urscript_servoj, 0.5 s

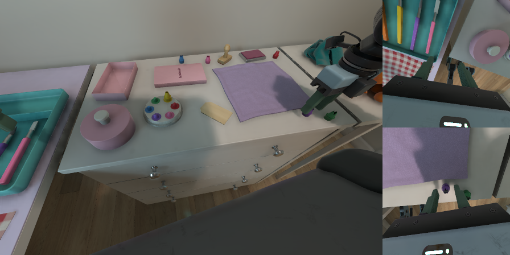R joints 128 90 -77 125 98 -101 37, 381 -432 852, 1 0 -100, -1 -100 0, 38. L joints 145 54 -81 113 -70 107 -117, 453 260 957, 1 0 -100, 0 -100 0, 60. Torso joints 252. Base. Head -18 55. Camera 229 -22 1140, 55 -18 -82, -31 -95 0
servoj([2.2331, 1.5688, -1.3521, 2.1861, 1.7089, -1.7658, 0.6450]) # right
rq_move(167) # right
servoj([2.5384, 0.9479, -1.4169, 1.9762, -1.2208, 1.8732, -2.0412]) # left
rq_move(116) # left
set_torso([0.252])
set_base([0.000, 0.000, 0.0000])
set_head([-0.3139, 0.9598])

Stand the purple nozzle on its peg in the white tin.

servoj([2.2057, 1.5778, -1.3687, 2.1953, 1.6839, -1.7285, 0.6413]) # right
